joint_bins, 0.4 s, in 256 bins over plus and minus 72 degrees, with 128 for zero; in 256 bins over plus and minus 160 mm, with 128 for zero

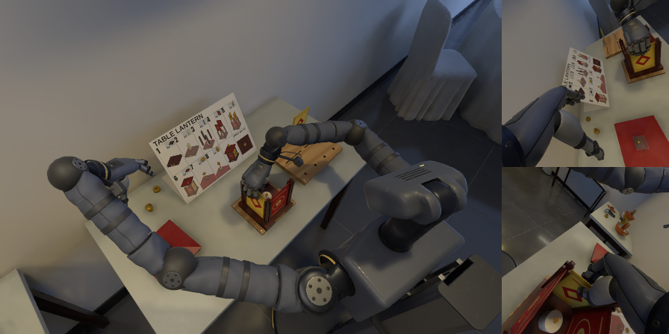R joints 92 7 -78 85 111 -68 -33, 428 152 973, -1 5 -100, -33 94 5, 0, tips 16 39 124, 21 54 125, 4 52 125, -13 51 121, -27 51 109. L joints 106 54 -52 42 94 -113 -54, 540 490 1146, 0 0 -100, -57 82 0, 96, tips 15 12 123, 21 -106 124, 4 -106 125, -13 -107 122, -28 -104 102. Torso joints 583. Base. Camera 8 435 1795, 52 -32 -79, -53 -85 0

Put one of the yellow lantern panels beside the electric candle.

127 128 128 128 127 129 128 0 128 122 130 129 132 130 128 130 129 129 127 128 128 128 128 128 128 128 128 128 128 128 255 128 128 128 128 128 128 128 128 128 128 128 128 128 128 128 128 128 128 128
